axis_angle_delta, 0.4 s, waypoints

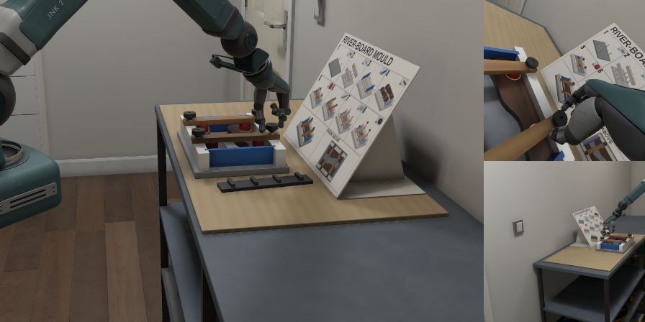R 701 -132 968, 0 0 -100, 97 -23 0, 25, tips 15 19 125, 15 75 126, 6 43 74. Base. Camera -537 -946 1405, 76 55 -34, 59 -81 2

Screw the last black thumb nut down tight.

position: -0.9 0.0 0.0; rotation: 0.31 0.93 -0.20 0.5; gripper: 2.5; thumb: 0.0 0.0 0.0; index: 0.0 0.0 0.0; middle: 0.0 0.0 0.0
base: 0.1 0.0 0.0
